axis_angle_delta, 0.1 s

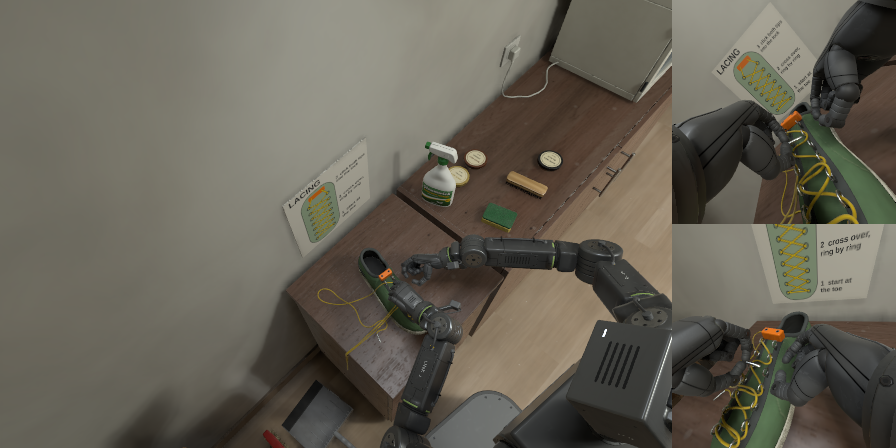R 539 -38 101, -14 77 -62, 99 16 -2, 5, tips 14 27 91, 15 52 92, 6 37 62, -8 34 55, -18 33 50. L 529 12 110, 50 4 -87, -87 -6 -50, 0, tips 14 -32 90, 16 -44 92, 5 -37 57, -8 -34 51, -18 -34 46. Base. Camera 193 322 1295, 46 -22 -86, -59 -80 -10

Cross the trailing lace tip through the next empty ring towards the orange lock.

right position: 0.0 0.0 0.0; rotation: -0.21 0.98 0.04 0.1; thumb: 0.0 0.0 0.0; index: 0.0 0.0 0.0; middle: 0.0 0.0 0.0; ring: 0.0 0.0 0.0; little: 0.0 0.0 0.0
left position: 0.0 0.2 -0.9; rotation: 0.82 0.00 0.57 3.5; thumb: 0.0 -0.3 -0.1; index: 0.0 0.3 -0.2; middle: 0.0 0.0 0.0; ring: 0.0 0.0 0.0; little: 0.0 0.0 0.0
base: 0.0 0.0 0.0
